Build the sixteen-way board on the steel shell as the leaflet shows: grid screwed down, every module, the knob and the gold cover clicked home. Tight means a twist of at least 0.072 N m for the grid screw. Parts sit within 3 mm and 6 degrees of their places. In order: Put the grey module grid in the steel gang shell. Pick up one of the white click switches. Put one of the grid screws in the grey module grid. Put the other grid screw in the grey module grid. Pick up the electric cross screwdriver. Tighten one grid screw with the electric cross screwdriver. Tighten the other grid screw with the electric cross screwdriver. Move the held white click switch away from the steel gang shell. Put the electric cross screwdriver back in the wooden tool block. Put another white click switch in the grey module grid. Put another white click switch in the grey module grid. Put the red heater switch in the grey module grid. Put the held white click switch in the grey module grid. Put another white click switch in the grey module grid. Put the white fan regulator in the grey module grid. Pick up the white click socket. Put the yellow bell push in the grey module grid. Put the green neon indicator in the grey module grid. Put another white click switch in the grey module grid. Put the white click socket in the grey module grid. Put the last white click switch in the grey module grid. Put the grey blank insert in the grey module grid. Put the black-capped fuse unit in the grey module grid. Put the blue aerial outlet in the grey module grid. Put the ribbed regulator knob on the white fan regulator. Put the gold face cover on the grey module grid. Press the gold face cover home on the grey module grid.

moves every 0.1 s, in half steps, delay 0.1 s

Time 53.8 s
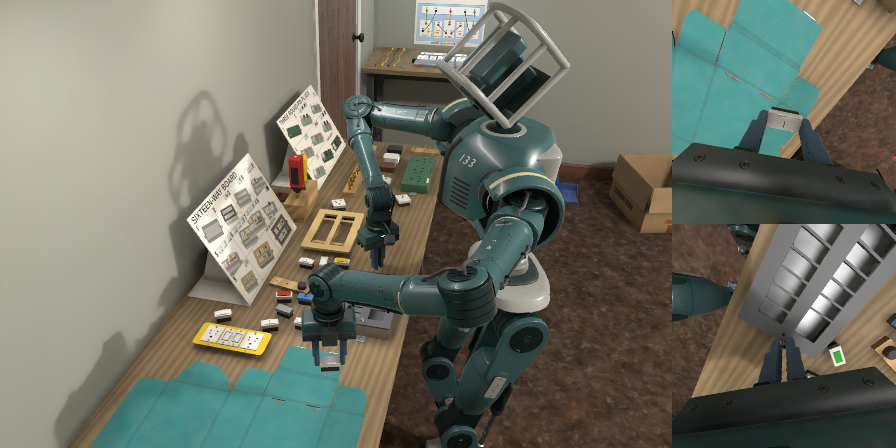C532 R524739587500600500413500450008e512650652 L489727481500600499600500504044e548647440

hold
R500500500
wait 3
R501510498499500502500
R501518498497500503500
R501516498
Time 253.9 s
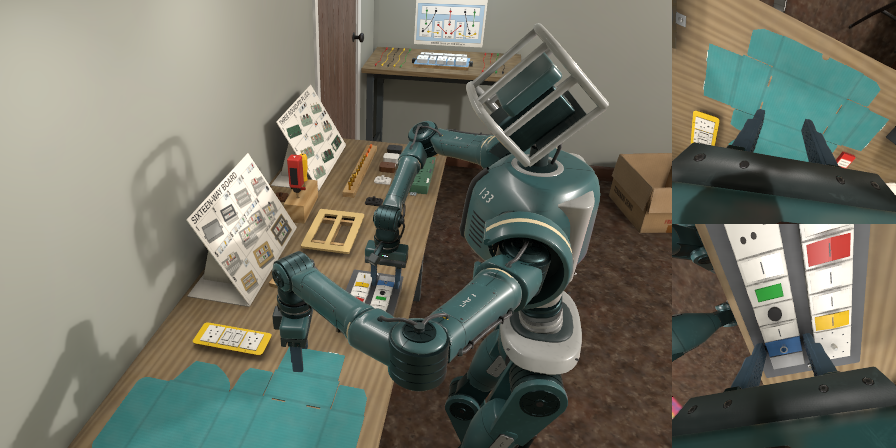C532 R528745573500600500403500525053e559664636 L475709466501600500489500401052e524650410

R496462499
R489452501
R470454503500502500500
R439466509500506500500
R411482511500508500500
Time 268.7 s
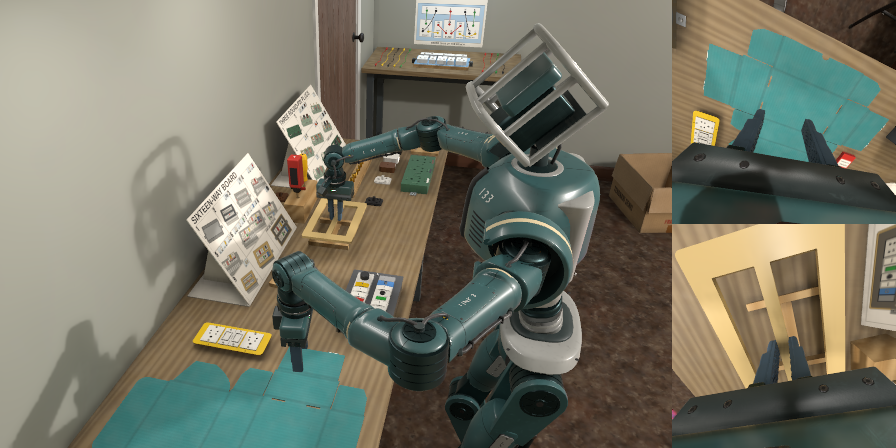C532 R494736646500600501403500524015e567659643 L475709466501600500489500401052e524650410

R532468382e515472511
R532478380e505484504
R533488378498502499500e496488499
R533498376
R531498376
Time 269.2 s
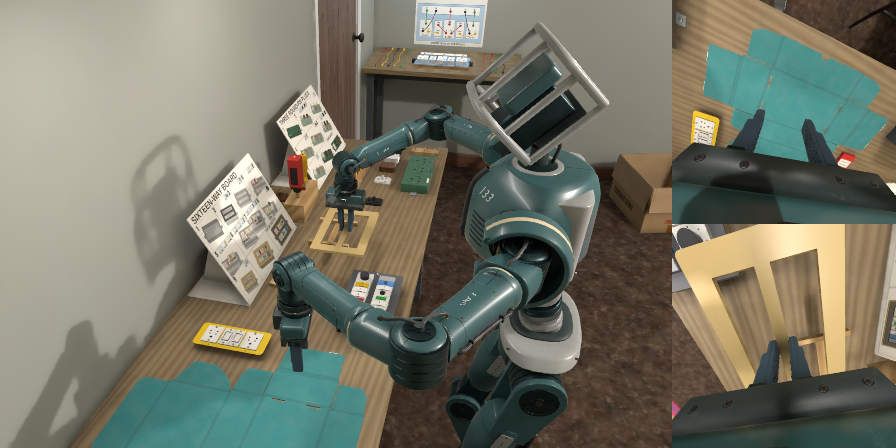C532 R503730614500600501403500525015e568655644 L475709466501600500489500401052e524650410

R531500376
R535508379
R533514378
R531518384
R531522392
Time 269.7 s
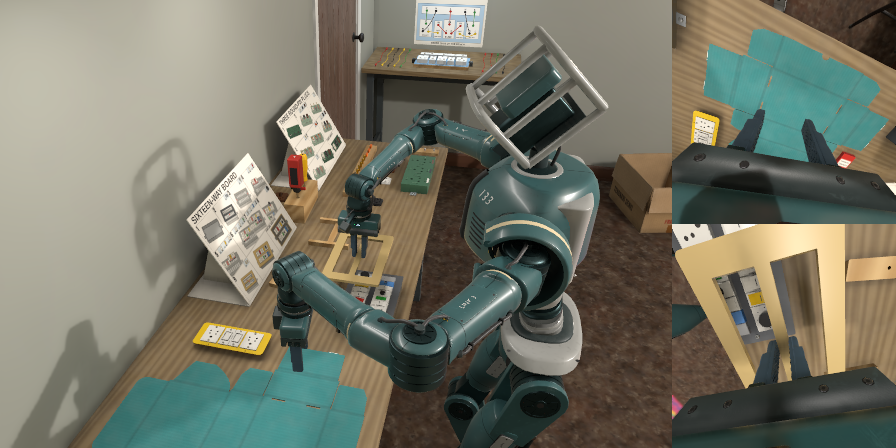C532 R512731582500600500403500525015e557657636 L475709466501600500489500401052e524650410

R525520409
R520514429
R513508452e475502472
R506504475
R503502490
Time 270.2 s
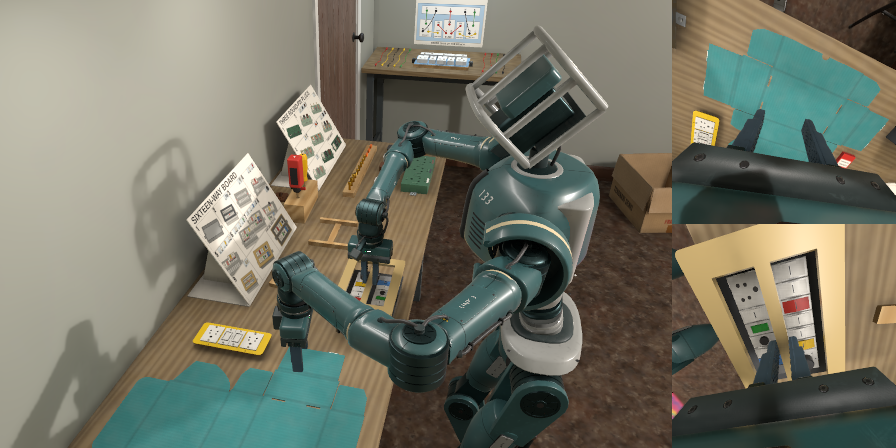C532 R517735562500600500403500525015e548660627 L475709466501600500489500401052e524650410

hold
hold
hold
hold
R498516499
R498530499502502501500
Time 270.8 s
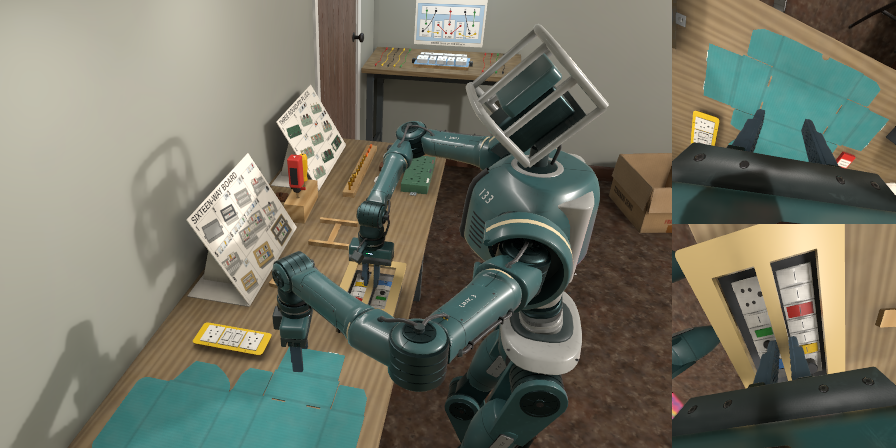C532 R517736562500600500403500525015e548661626 L475709466501600500489500401052e524650410

R500534500
R500526500
R500518500
R500510500
hold
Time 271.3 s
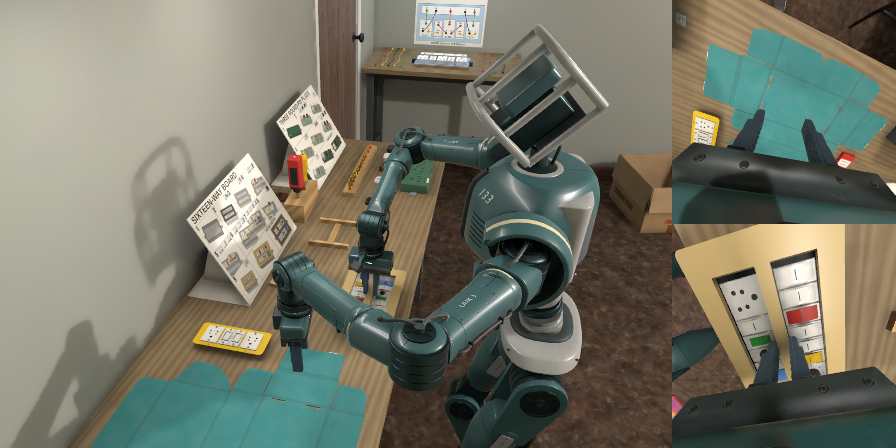C532 R517743562500600501404500526015e548664625 L475709466501600500489500401052e524650410

hold
hold
R500500500498500499510
R498500499498500499507
hold
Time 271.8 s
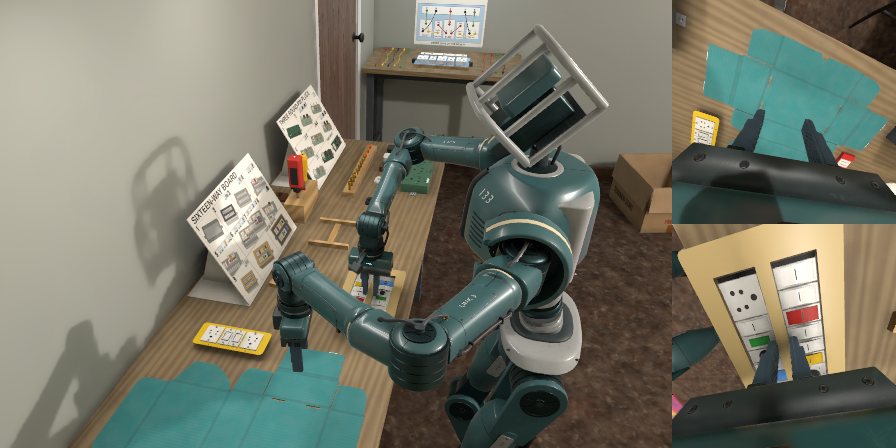C532 R517743562501600501403501526022e547664625 L475709466501600500489500401052e524650410

R498502499499500502500
hold
hold
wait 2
R500496500
R502492501500500500540
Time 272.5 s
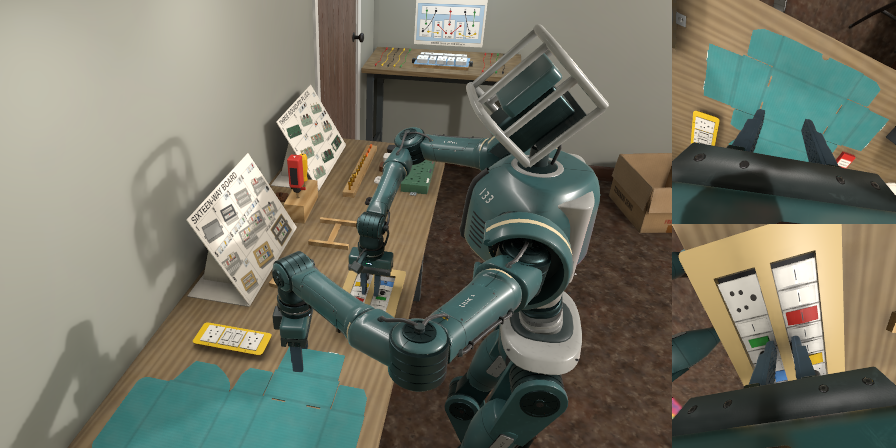C532 R517743562500600501403500526022e548664625 L475709466501600500489500401052e524650410

R500492500500500500540
R499496502500500500540
R499500502500500500540
R500500500500500500540
R500500500500500500540
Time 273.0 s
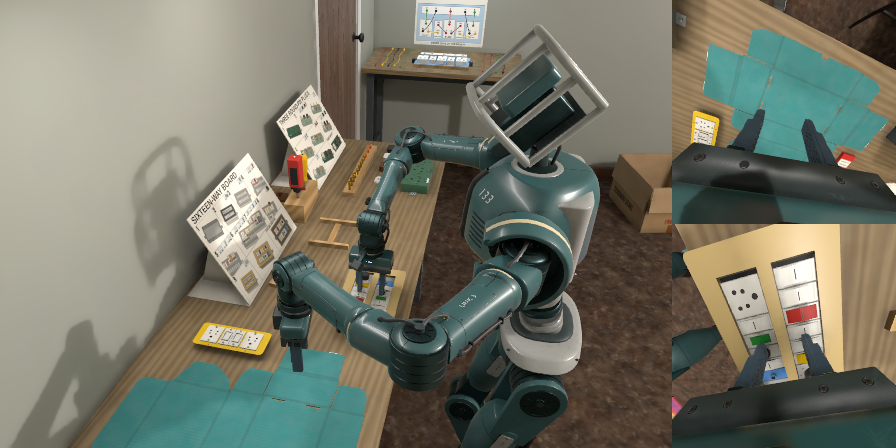C532 R517742562500600501403500526057e548664626 L475709466501600500489500401052e524650410

R500500500500500500540
R500500500500500500539
hold
hold
hold
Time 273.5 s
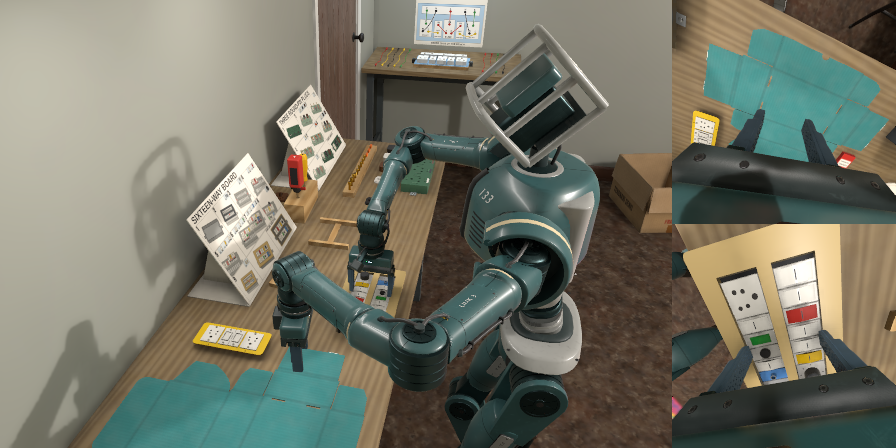C532 R517742562500600501403500526102e548664626 L475709466501600500489500401052e524650410

hold
R500502500
R500512500
R500524500
R500534500
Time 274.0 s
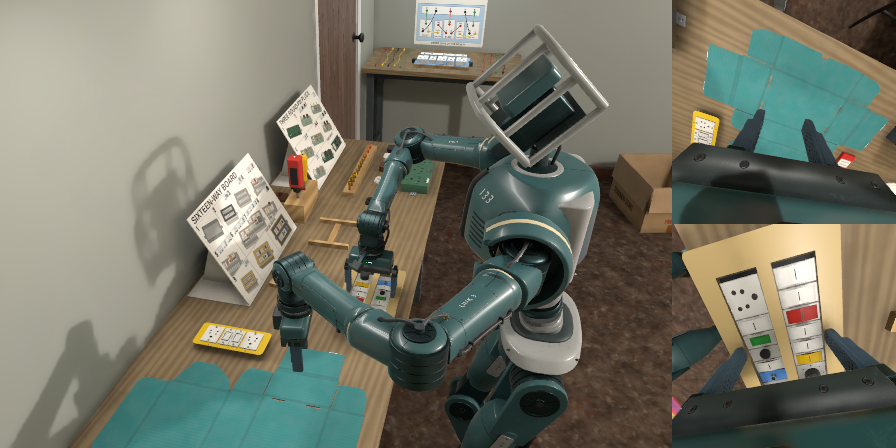C532 R517743562500600501403500526110e548664625 L475709466500600500489500401052e524650410

R500544500
R500546500
R500544500
R500534500
R500522500
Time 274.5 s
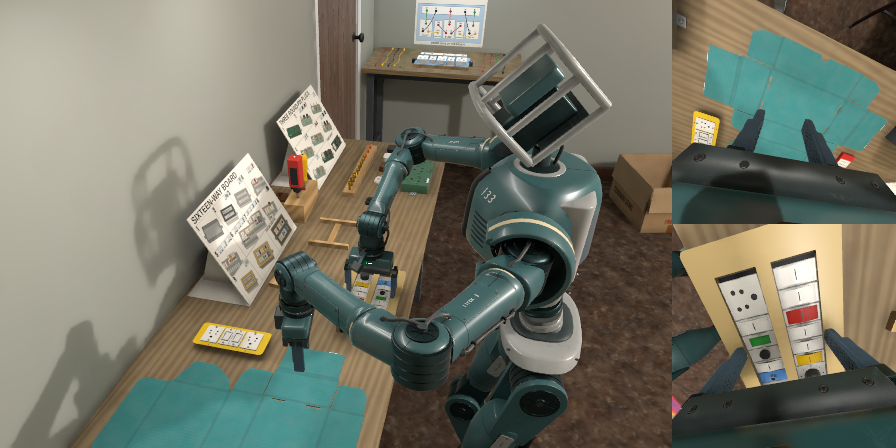C532 R517743562500600502403500526110e547664625 L475709466500600500489500401052e524650410

R500512500
R500506500
R500504500
hold
hold
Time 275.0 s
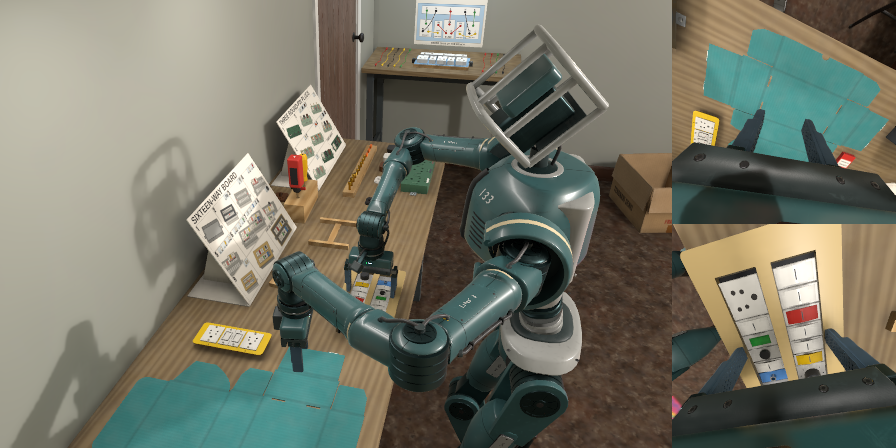C532 R517743562500600501403500526110e548664625 L475709466501600500489500401052e524650410

hold
R500500500
R500496500
hold
hold
R500512500
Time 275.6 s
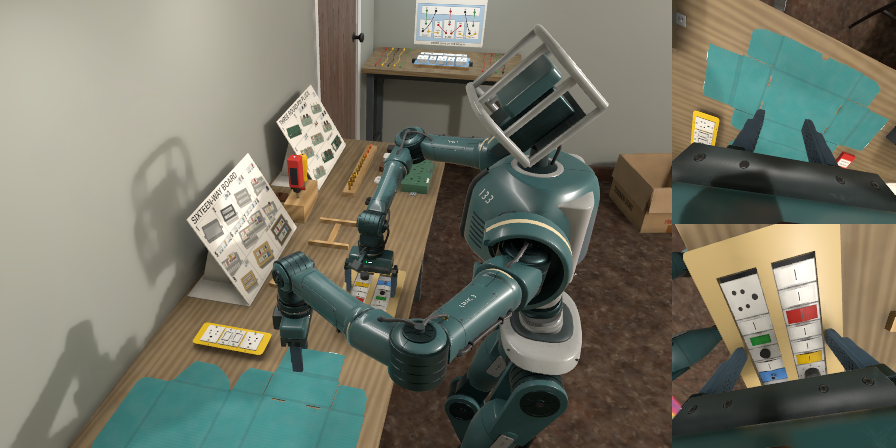C532 R517742562500600501403500526110e548664626 L475709466501600500489500401052e524650410

R500526500
R500536500
R502550501
R502554501
R502552501
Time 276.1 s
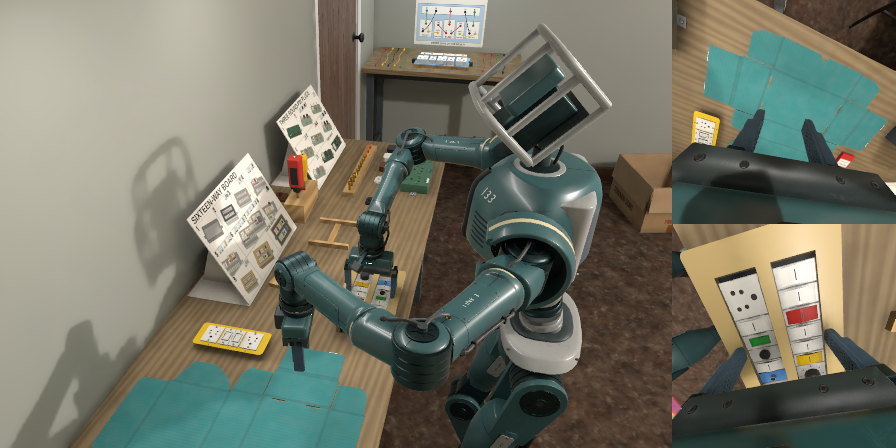C532 R517743562500600501403500526110e548665625 L476709466500600500489500401052e524650410

R496504501500500500500
hold
hold
hold
R502504501498500499500
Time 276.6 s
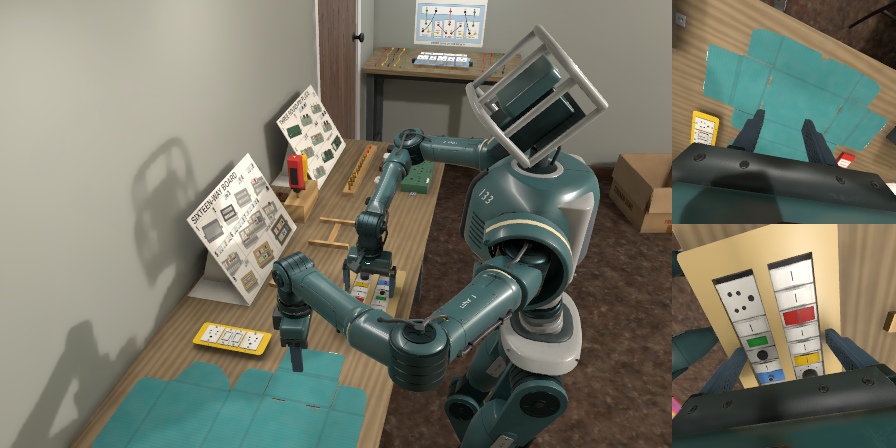C532 R516743562500600502403499526110e547665625 L475709466500600500489500401052e524650410

hold
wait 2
R501504502
R503504505
R502504507
R503504509
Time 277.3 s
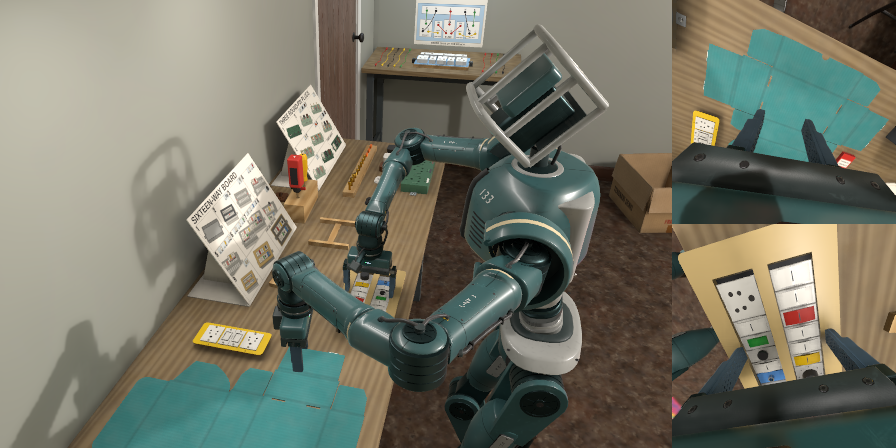C532 R516742562500600501403500526110e548665625 L475709466501600500489500401052e524650410

R503504509
R502504509
R501502504
hold
hold
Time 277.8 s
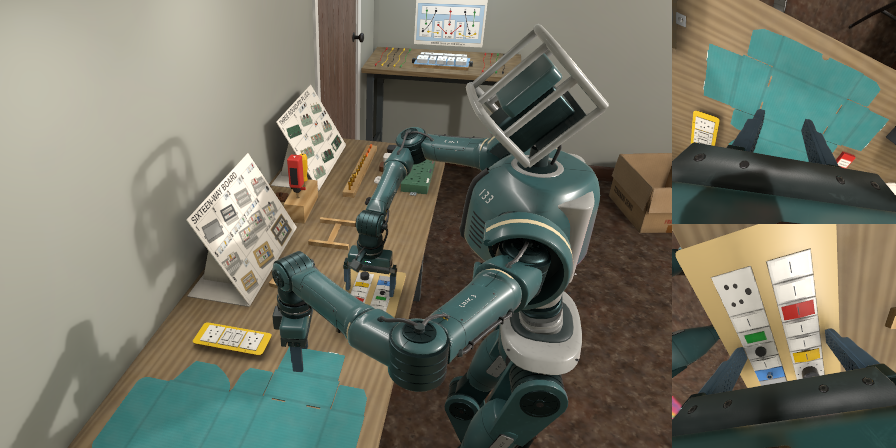C532 R516743564500600501403500526110e549665626 L475709466501600500489500401052e524650410

hold
R502500492
R504502487
R503508489
R501516496
R500522500
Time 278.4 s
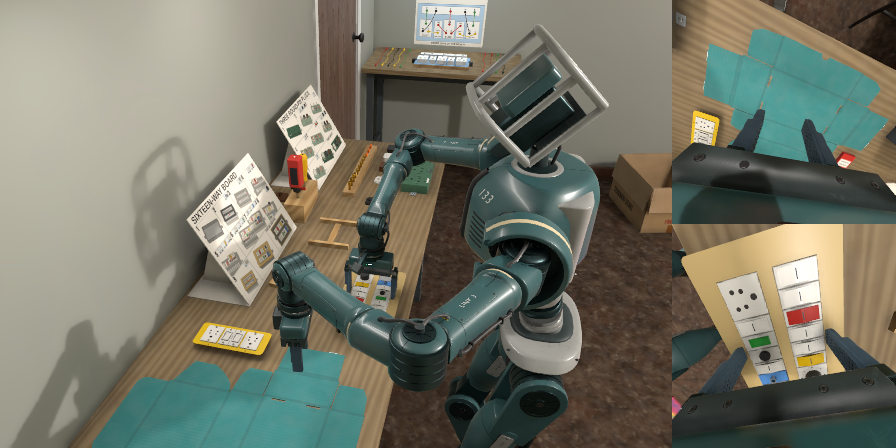C532 R517744562500600501403500526110e548666625 L475709466500600500489500401052e524650410

R502530501
R502532501
hold
R500518500
R500506500
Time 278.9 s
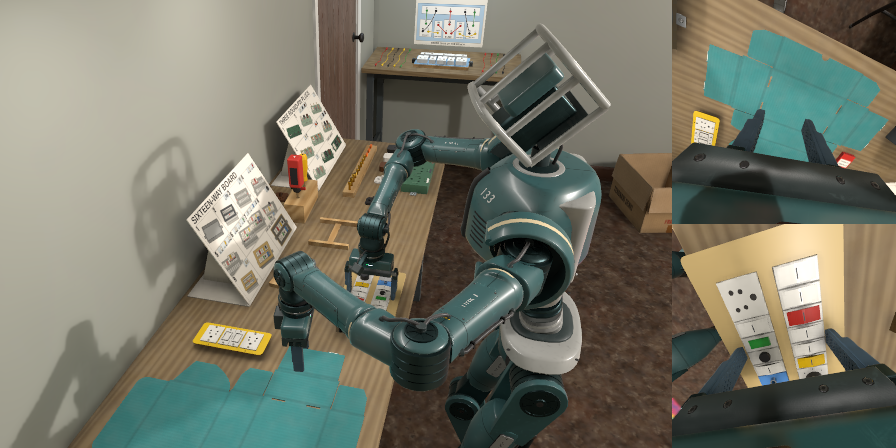C532 R517744562500600501403500526110e548666625 L475709466500600500489500401052e524650410

R500498500
R500492500
R500490500
hold
hold
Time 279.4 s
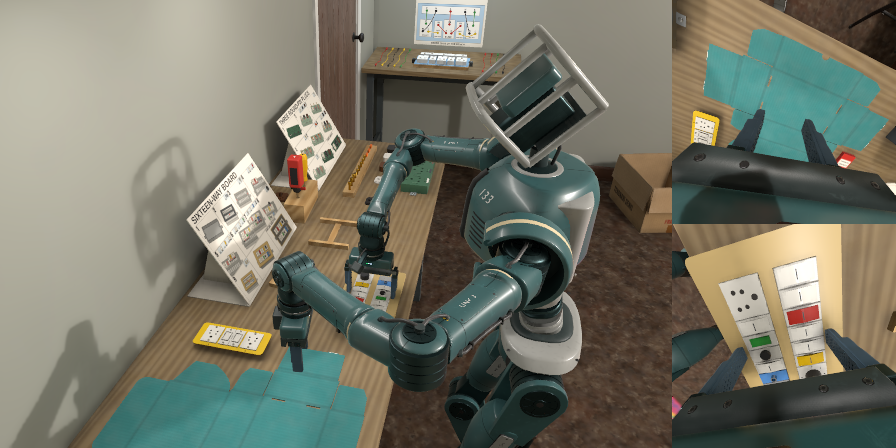C532 R517743562500600501403500526110e548665625 L475709466501600500489500401052e524650410

hold
R500484500
R500466500
R502448501
R508436502
R526426504
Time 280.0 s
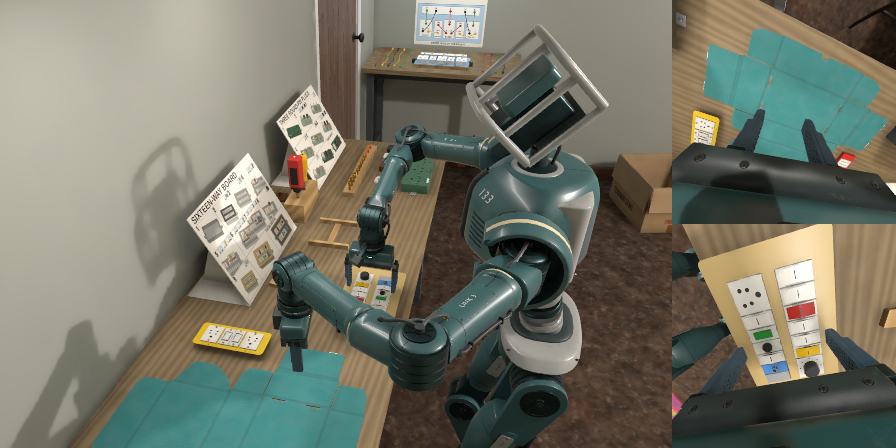C532 R518735562500600501403500526110e549660627 L475709466501600500489500401052e524650410

R544418507e518448524
R557412511e525448528 Le500502500
R564412511e531454530
R558426509e528462525
R546442508
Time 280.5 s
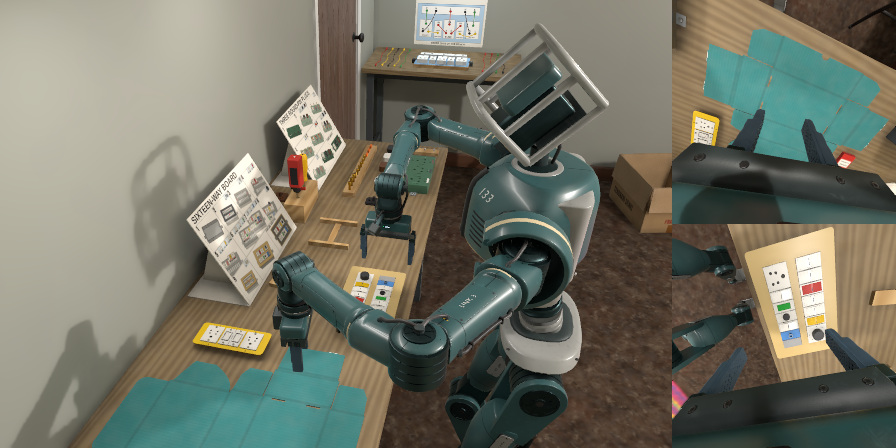C532 R529714564499600501403499526110e554650633 L475709466501600500489500401052e524650410

R530462505
R518480503
R508492502
R502498501
hold
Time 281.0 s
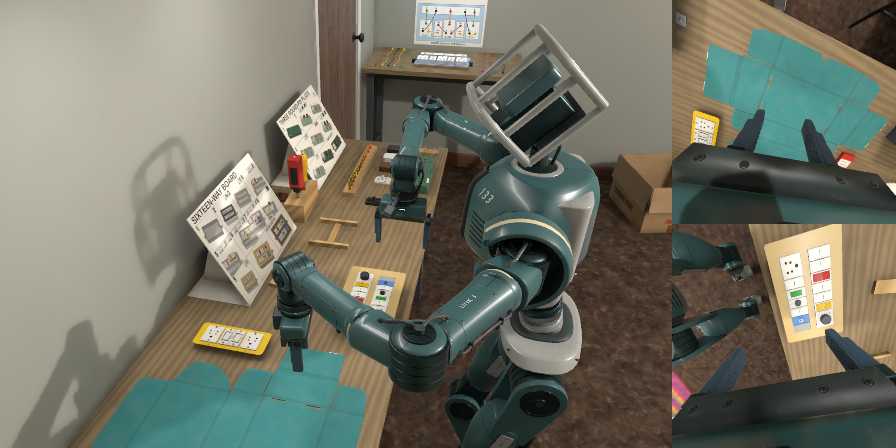C532 R537705565500600501403499526110e558645636 L475709466501600500489500401052e524650410

hold
hold
hold
hold
hold
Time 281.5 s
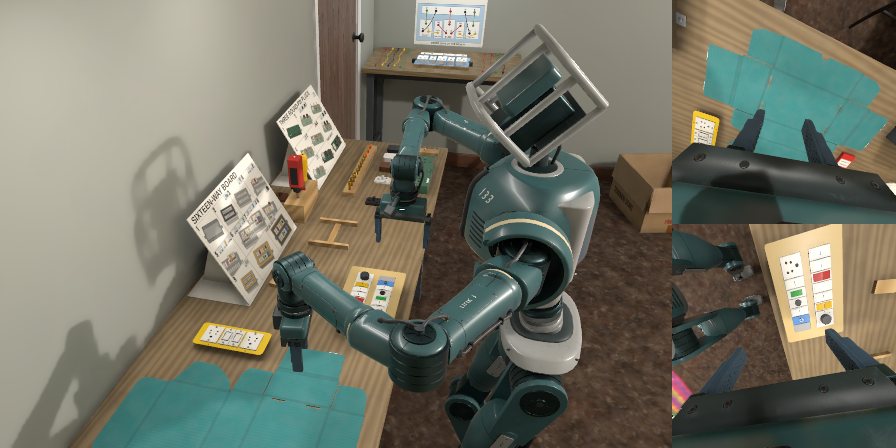C532 R537705565500600501403500526110e558645636 L475709466501600500489500401052e524650410

hold
hold
hold
hold
hold
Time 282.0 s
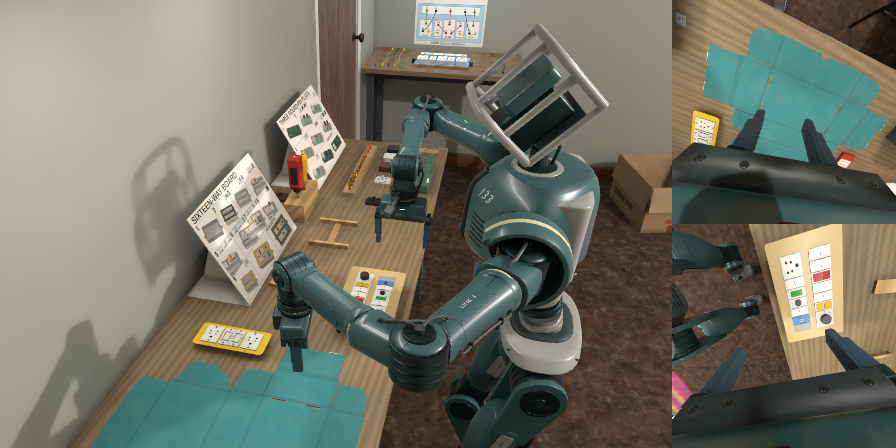C532 R537705565500600501403500526110e558645636 L475709466501600500489500401052e524650410

done
